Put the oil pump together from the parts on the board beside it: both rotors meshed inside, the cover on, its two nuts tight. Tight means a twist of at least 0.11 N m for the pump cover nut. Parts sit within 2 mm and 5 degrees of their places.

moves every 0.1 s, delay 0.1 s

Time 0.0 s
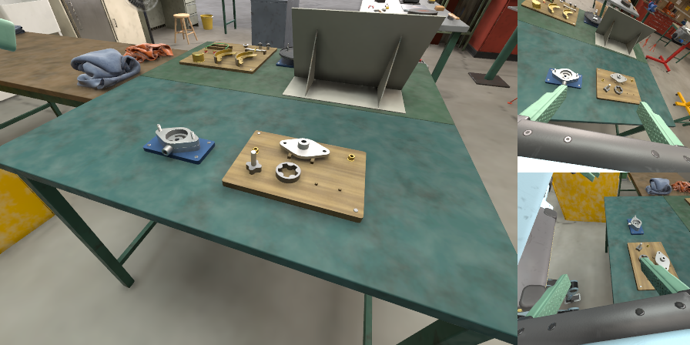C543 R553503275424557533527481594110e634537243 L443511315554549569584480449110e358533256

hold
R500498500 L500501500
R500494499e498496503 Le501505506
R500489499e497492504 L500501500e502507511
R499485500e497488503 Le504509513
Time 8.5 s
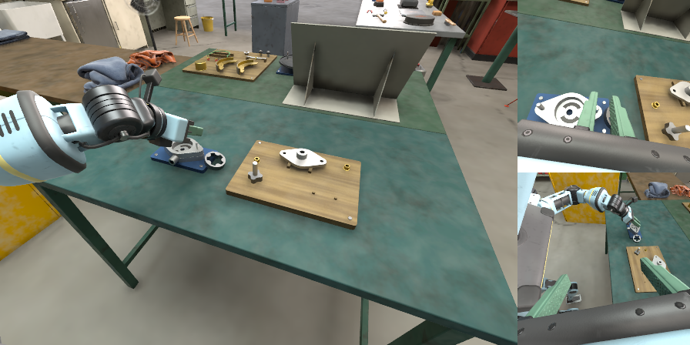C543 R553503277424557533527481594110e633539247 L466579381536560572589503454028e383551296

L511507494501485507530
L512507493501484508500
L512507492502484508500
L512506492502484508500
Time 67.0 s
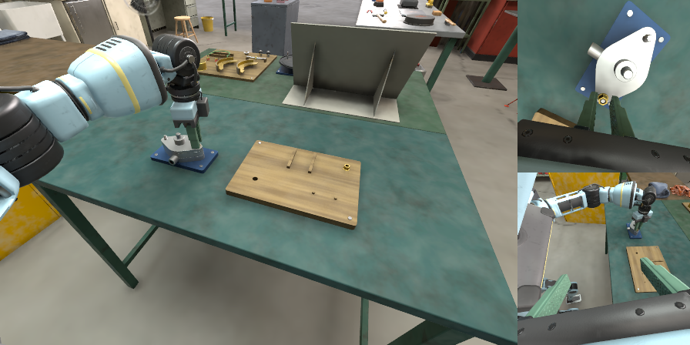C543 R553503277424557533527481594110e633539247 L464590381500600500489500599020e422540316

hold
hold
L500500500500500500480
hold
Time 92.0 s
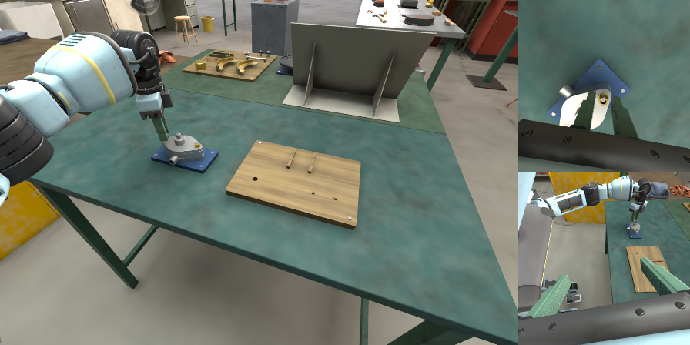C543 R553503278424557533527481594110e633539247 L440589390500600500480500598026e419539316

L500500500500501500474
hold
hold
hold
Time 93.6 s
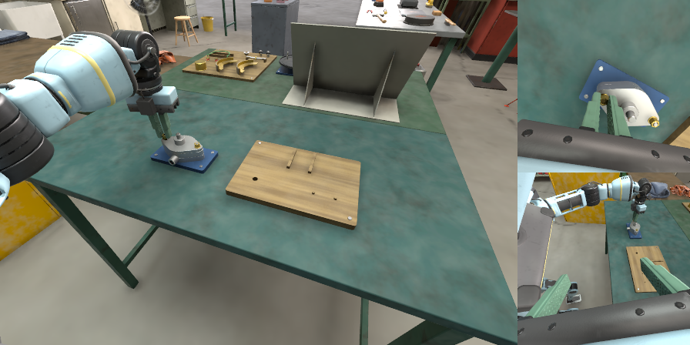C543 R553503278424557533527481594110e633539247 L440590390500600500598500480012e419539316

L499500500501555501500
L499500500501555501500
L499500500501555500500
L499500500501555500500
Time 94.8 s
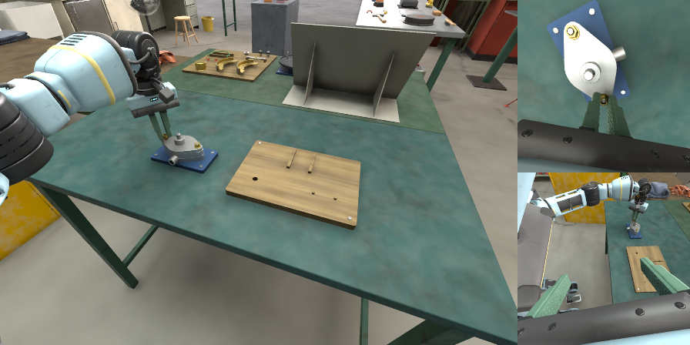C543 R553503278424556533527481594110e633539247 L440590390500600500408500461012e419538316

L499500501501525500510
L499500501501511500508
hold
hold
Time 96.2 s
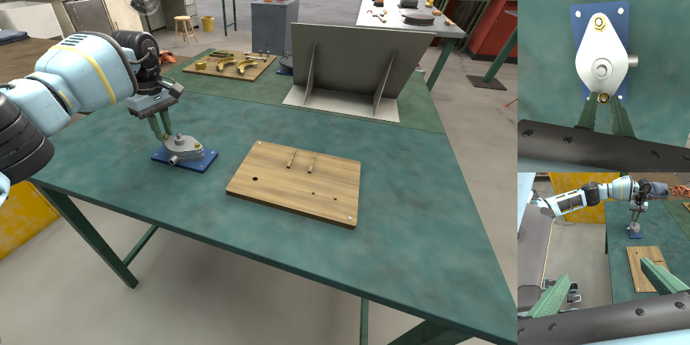C543 R553503278424557533527481594110e633539247 L440590390500600500448500415020e420538316

L500500500500443500500
L500501499499444500500
L500500500499444499500
L500500500499444499500
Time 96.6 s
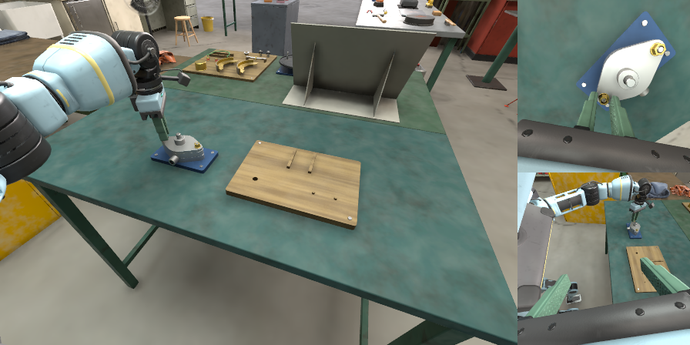C543 R553503278424557533527481594110e633539247 L440590390500600500538500408020e419538315

L499500500499444500500
L500500500499444500500
L500500500499443500500
L500500500499443500500
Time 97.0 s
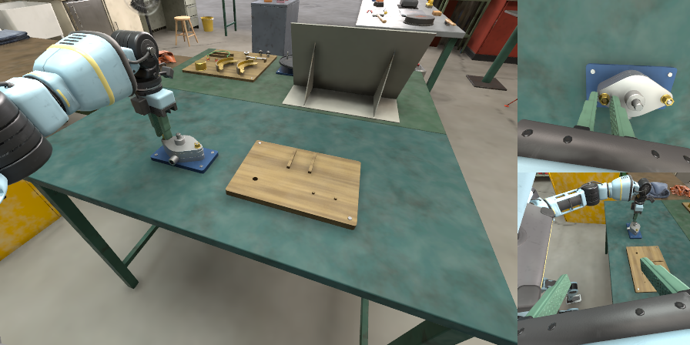C543 R553503278424557533527481594110e633539247 L440590390500600500594500467020e419538316

L500500500500444500500
L501500500500444500500
L500500500499444499500
L500500500499444499500
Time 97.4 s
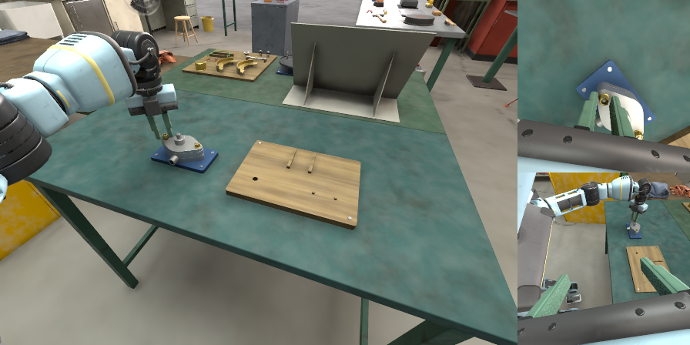C543 R553503278424557533527481594110e633539247 L440590390500600500592500538020e419538315

L500500500499444500500
L500500500499443500500
L500500500499443500500
L500500500499444500500
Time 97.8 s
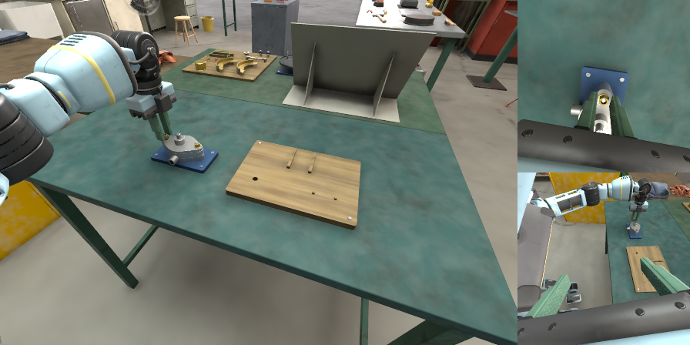C543 R553503278424557533527481594110e633539247 L440590390500600500533500594020e419538316

L500500500499444500500
L500500500500446500500
L500500500500455500500
L500500500499467499500
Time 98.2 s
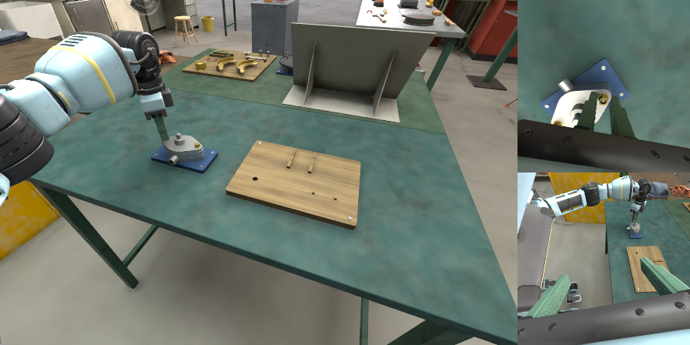C543 R553503278424557533527481594110e633539247 L440590390499600500455499589020e419539316

L500500500499482499500
L500500500500494500500
hold
L500500500500500500480
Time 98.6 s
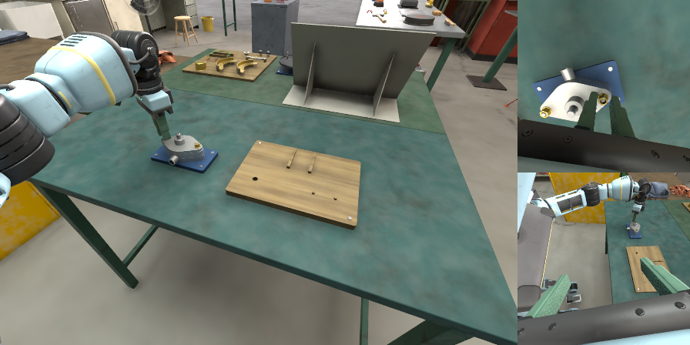C543 R553503278424557533527481594110e633539247 L440590390500600500436500577020e419539316

hold
hold
hold
L499500500500504500500
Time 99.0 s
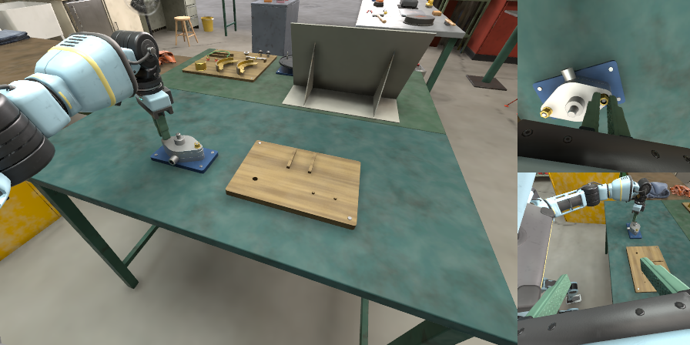C543 R553503278424556533527481594110e633539247 L440590390500600500436500577012e419539316

L499500500501524500500
L500500500501544500500
L500500500501554501500
L500500500501556501500
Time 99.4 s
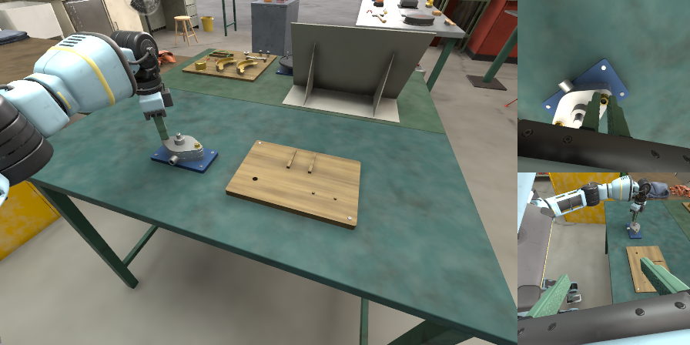C543 R553503278424557533527481594110e633539247 L440590390500600500474500597012e419539315

L500500500501556500500
L499500500501556500500
L499500500501556500500
L499500500501556501500
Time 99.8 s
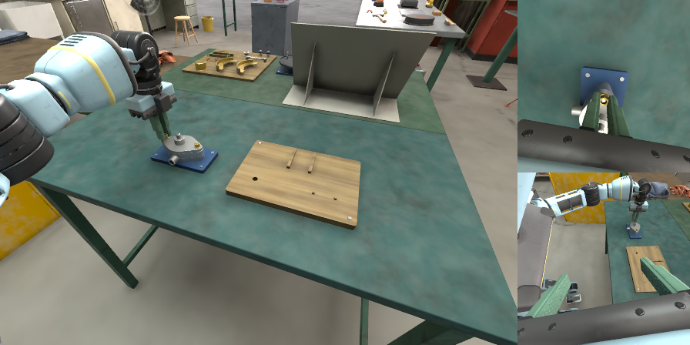C543 R553503278424557533527481594110e633539247 L440590390500600500563500577012e419539316

L500500500501556501500
L500500500501556500500
L499500500501556500500
L499500500501556500500
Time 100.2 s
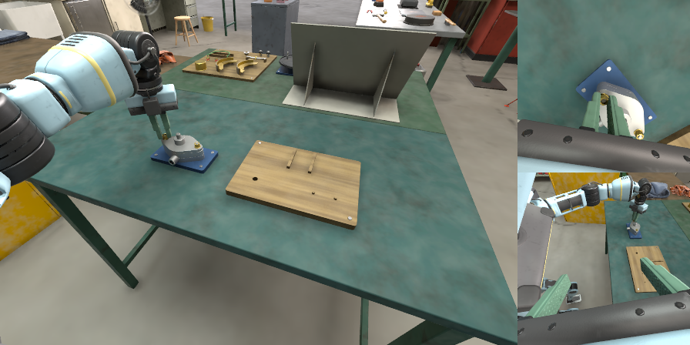C543 R553503278424557533527481594110e633539247 L440590390500600500599500516012e420538316

L499500500501556500500
L499500500501557500500
L499500500501557500500
L499500500501556500500
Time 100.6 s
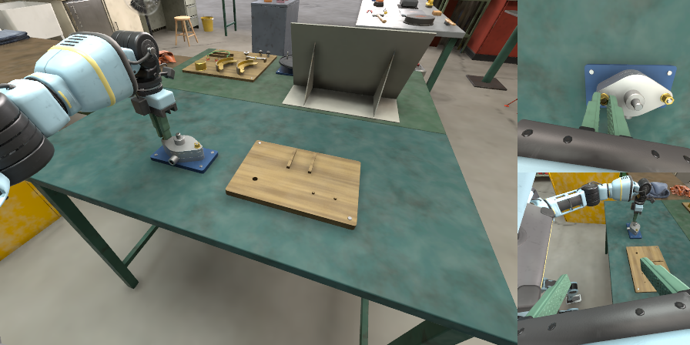C543 R553503278424557533527481594110e633539247 L440590390500600500578500437012e419538316

L499500500501556501500
L499500500501556501500
L499500500501556500500
L499500500501556500500
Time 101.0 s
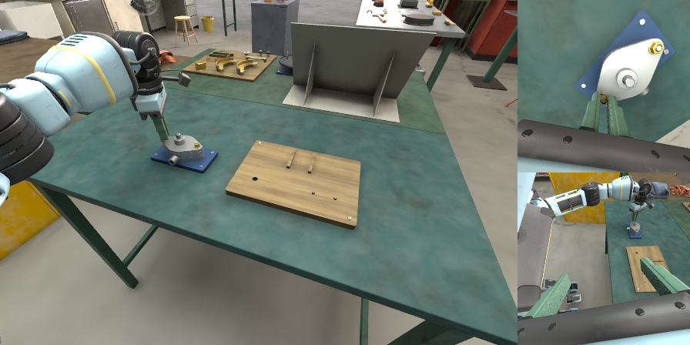C543 R553503278424556533527481594110e633539247 L440590390500600500505500400012e420538316

L499500500501556500500
L499500500501556500500
L499500500501556500500
L499500500501554500500
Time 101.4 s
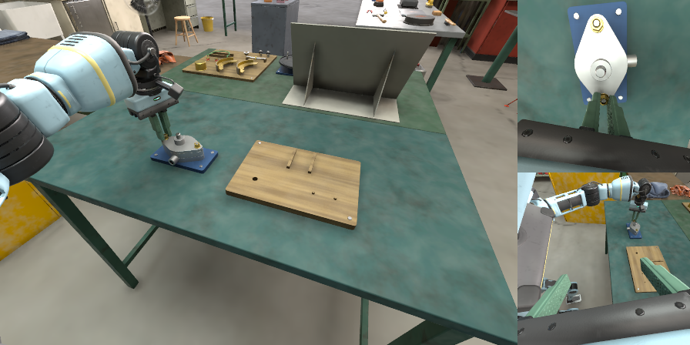C543 R553503278424556533527481594110e633539247 L440590390500600499429500429012e419538316

L499500500501545501500
L499500501501533501510
L499500501501518500508
hold
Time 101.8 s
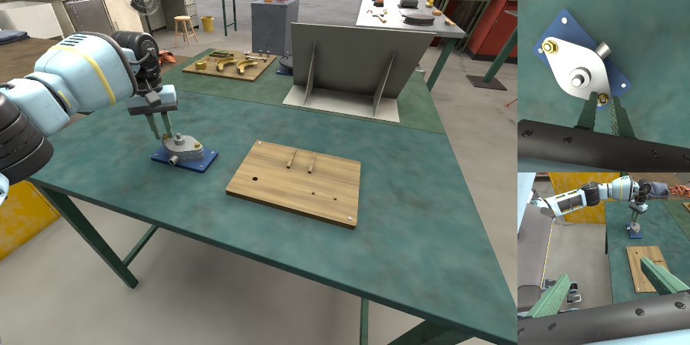C543 R553503278424557533527481594110e633539247 L440590390500600500402500481022e419538316

L501500500500501500500
hold
hold
hold
L500500500500477500500
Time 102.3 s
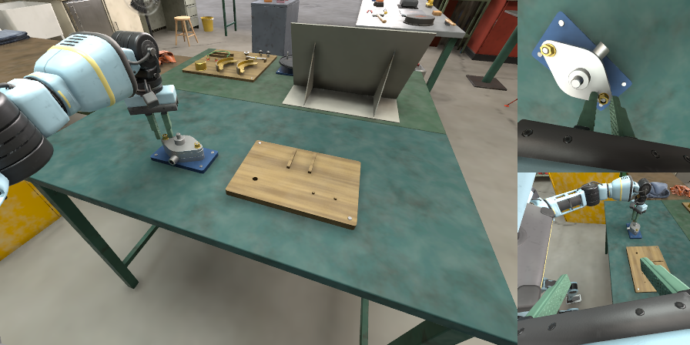C543 R553503278424557533527481594110e633539247 L440590390500600500401500483020e419538316

L500500500499454500500
L500501500499444499500
L500500500499443499500
L500500500499444500500
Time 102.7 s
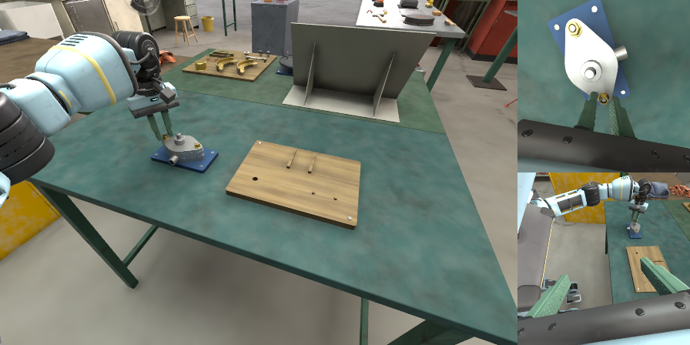C543 R553503278424557533527481594110e633539247 L440590390500600500424500434020e420538316

L500500500499444500500
L500500500500444500500e496497498
L500500500500444500500
L500500500499444500500
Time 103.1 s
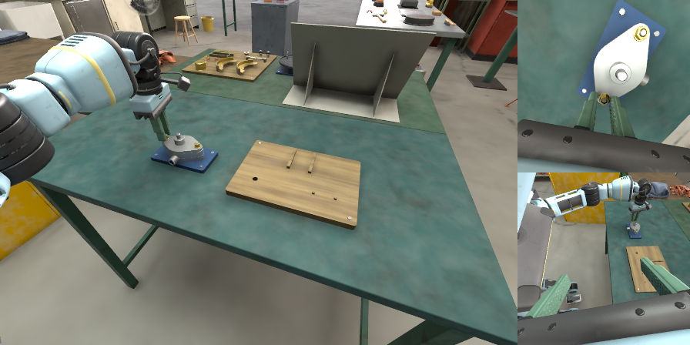C543 R553503278424557533527481594110e633539247 L440590390500600500508500400020e419538315

L500501499499444499500
L500500500499444499500
L499500500499444500500
L500500500499444500500
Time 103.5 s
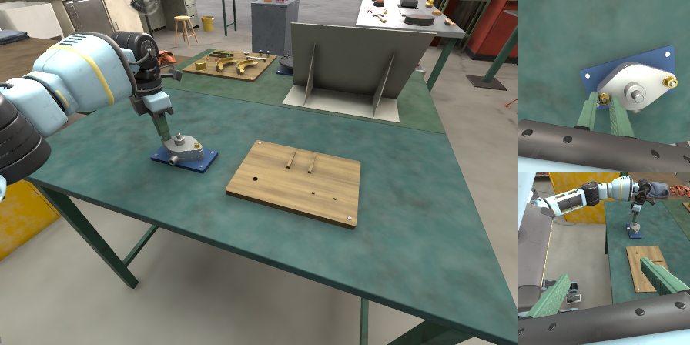C543 R553503278424557533527481594110e633539247 L440590390500600500573500431020e419538315

L501500500499444500500
L500500500499444500500
L500500500500444500500
L500500500500444500500
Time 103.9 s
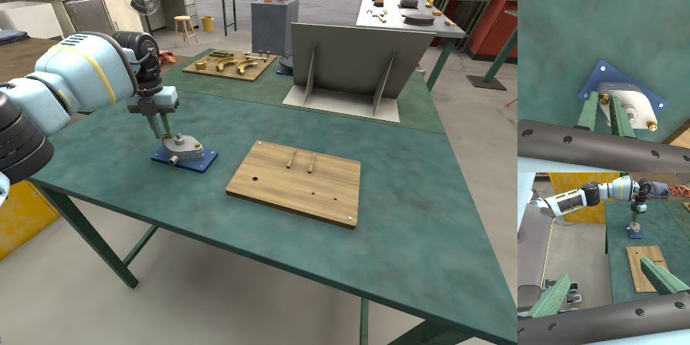C543 R553503278424557533527481594110e633539247 L440590390500600500600500508020e420538316

L500500500499444499500
L500500500499444499500
L500500500499443500500
L500500500499443500500
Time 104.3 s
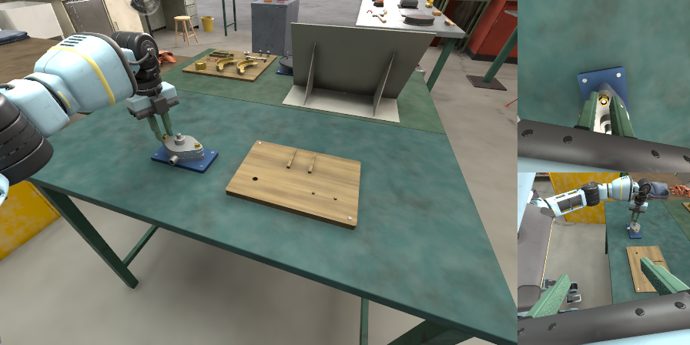C543 R553503278424557533527481594110e633539247 L440590390500600500561500579020e419538316

L500500500499444500500
L500500500499444500500
L500500500499446500500
L500500500500455500500
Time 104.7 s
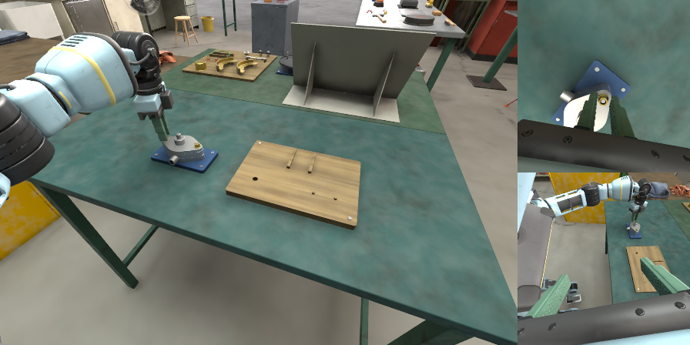C543 R553503278424557533527481594110e633539247 L440590390500600500481500598020e420539316

L500500500500467500500
L500500500500482499500
hold
hold
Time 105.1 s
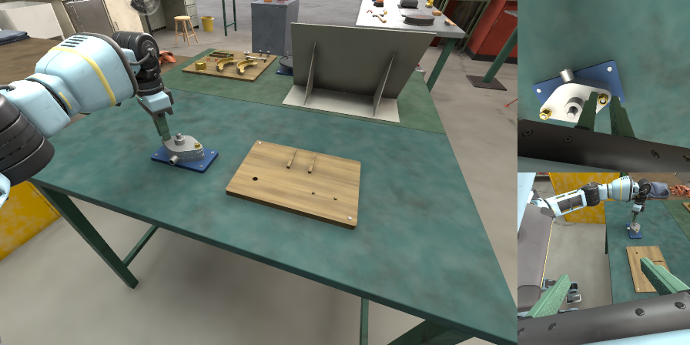C543 R553503278424557533527481594110e633539247 L440590390500600500436500577020e419539316

L500500500500500500480
hold
hold
hold
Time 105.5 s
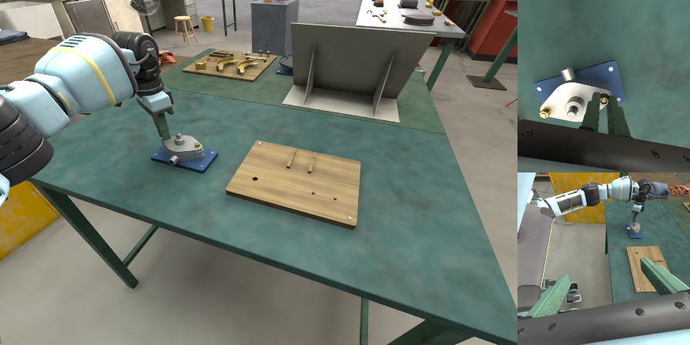C543 R553503278424556533527481594110e633539247 L440590390500600500436500577013e419539316

L499500500500504500500
L499500500500523501500
L499500500501544501500
L499500500501554501500
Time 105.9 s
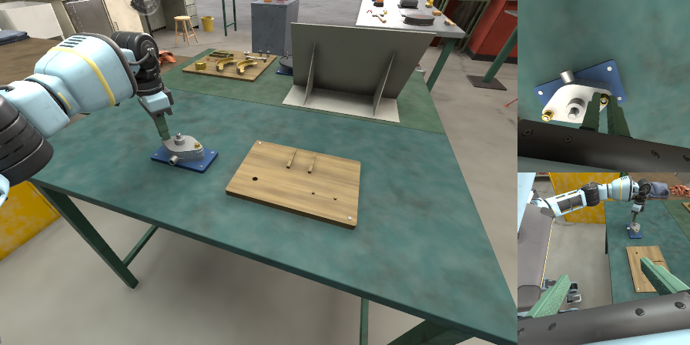C543 R553503278424557533527481594110e633539247 L440590390500600500455500589012e419539316

L499500500501556500500
L499500500501557501500
L499500500501556501500
L499500500501556501500
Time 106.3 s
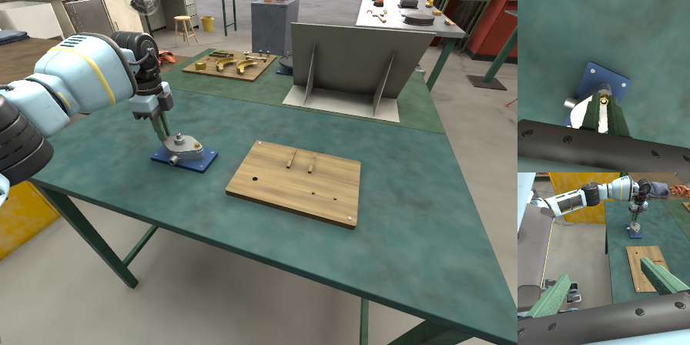C543 R553503278424557533527481594110e633539247 L440590390500600500526500596012e419539315

L499500500501556500500
L499500500501556500500
L499500500501556500500
L499500500501557500500
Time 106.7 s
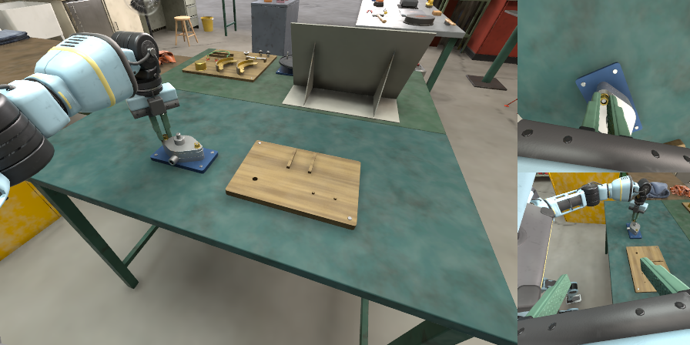C543 R553503278424557533527481594110e633539247 L440590390500600500589500546012e419539316

L499500500501556501500
L499500500502556501500
L499500500501556500500
L499500500501556500500
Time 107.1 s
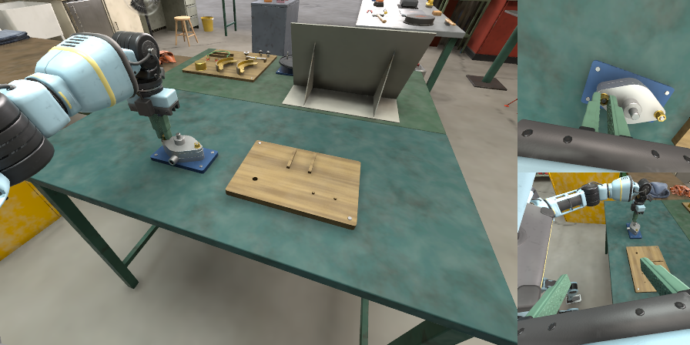C543 R553503278424556533527481594110e633539247 L440590390500600500589500455012e419539316

L499500500501556500500
L499500500501557500500
L499500500501556501500
L499500500501556501500
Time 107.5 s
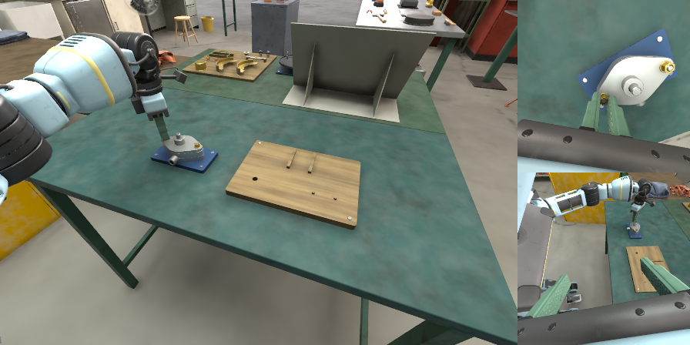C543 R553503278424556533527481594110e633539247 L440590390500600500536500407012e419539315

L499500500501556501500
L499500500501556501500
L499500500501556501500
L499500500501556500500
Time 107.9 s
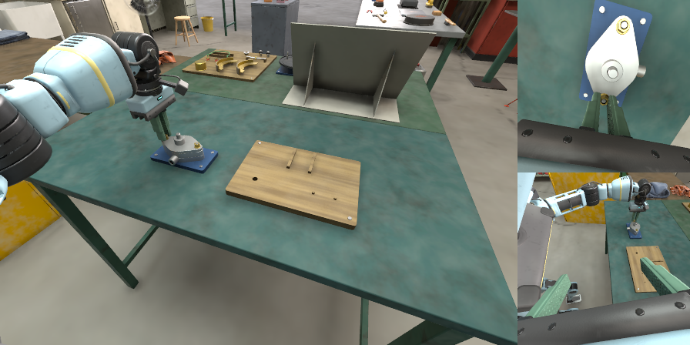C543 R553503278424556533527481594110e633539247 L440590390500600500455500411012e419539315

L499500500500555500500
L499500500500545501500
L499500500501533501510
L499500500501518500508
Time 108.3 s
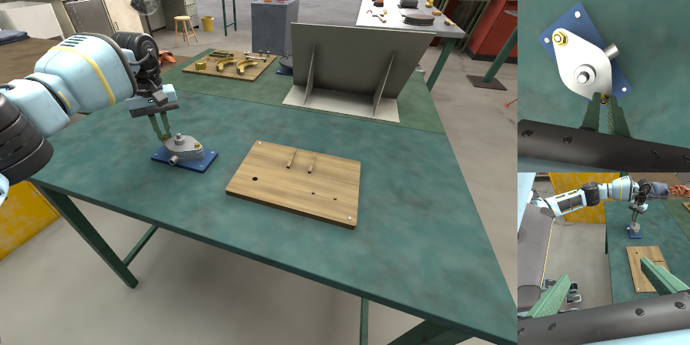C543 R553503278424556533527481594110e633539247 L440590390500600500406500467012e419538316

L500500500500506500500
hold
hold
L500500500500500500500
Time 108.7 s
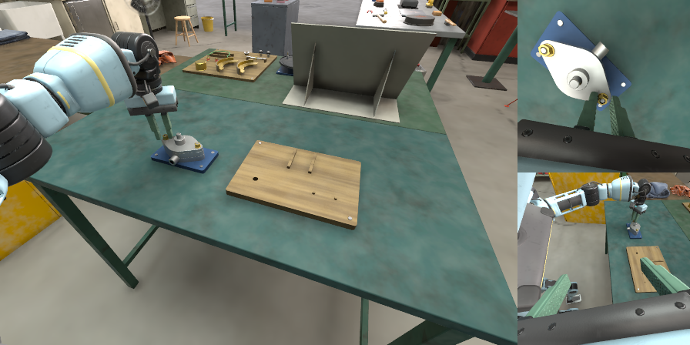C543 R553503278424557533527481594110e633539247 L440590390500600500401500483020e419538315

hold
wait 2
L500500500500477500500
L500500500499454500500
L500500500499444500500
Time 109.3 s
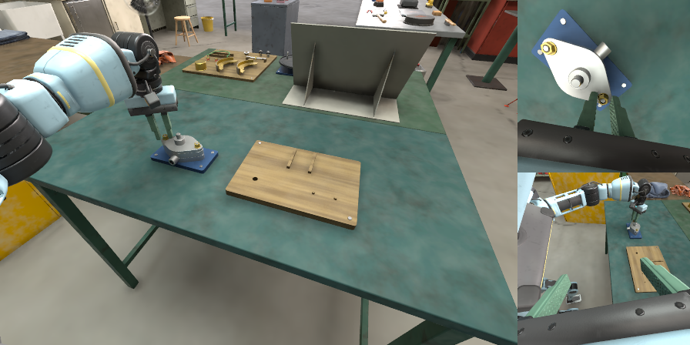C543 R553503278424557533527481594110e633539247 L440590390500600500404500470020e419538315

L501500500499444500500
L500500500500444499500
L500500500500444499500
L499500500499443500500e500497499
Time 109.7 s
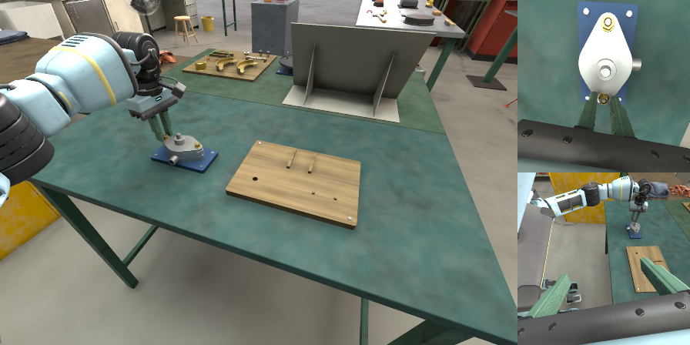C543 R553503278424557533527481594110e633539247 L440590390500600500457500410020e419539315

L500500500499443500500
L501500501499444500500
L500501500499445499500
L500500500499444499500
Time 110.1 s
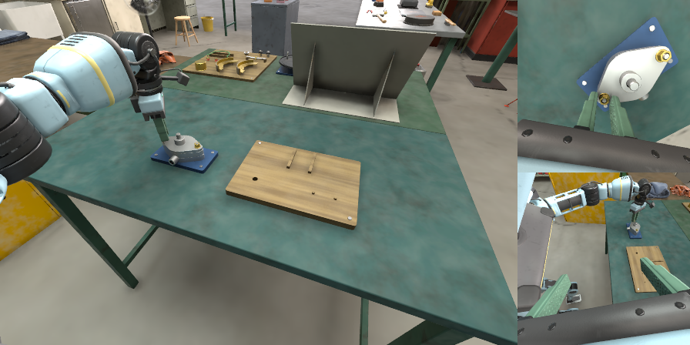C543 R553504278424557533527481594110e633539247 L440590390500600500548500412020e420538316

L500500500500444500500
L500500500499444500500
L500500500499444500500
L500500500499444500500
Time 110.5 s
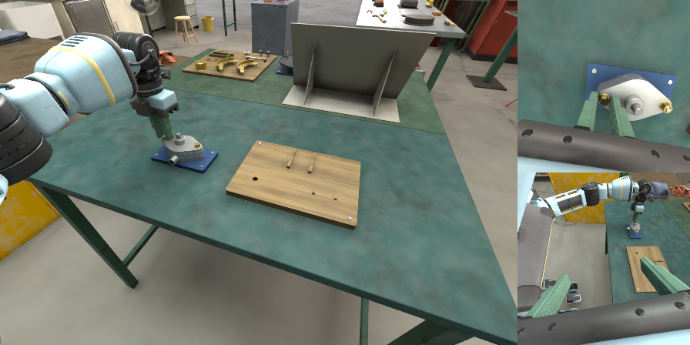C543 R553504278424557533527481594110e633539247 L440590390500600500597500477020e419538316

L500500500499444500500
L500500500499443500500
L501500500500444500500
L501500500500444500500
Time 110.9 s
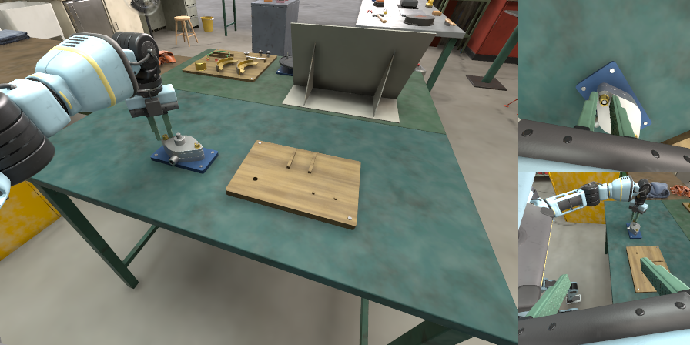C543 R553503278424557533527481594110e633539247 L440590390500600500582500557020e419539316

L499500500499444499500
L499500500499444499500
L500500500499444500500
L500500500499444500500
